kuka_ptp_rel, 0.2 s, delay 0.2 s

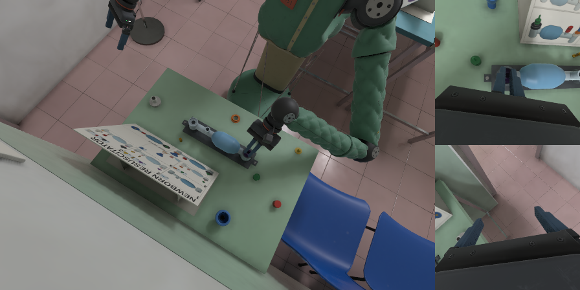R joints 21 70 -7 129 -131 96 59, 660 -525 978, 55 -27 -79, -43 -90 0, 110. L joints 42 40 -41 129 -146 96 49, 718 159 886, 62 -8 -78, -13 -99 0, 10. Torso joints 565. Base. Camera 981 138 1630, -28 -12 -95, -57 82 6

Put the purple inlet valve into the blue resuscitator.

L: GRIP(23.2)
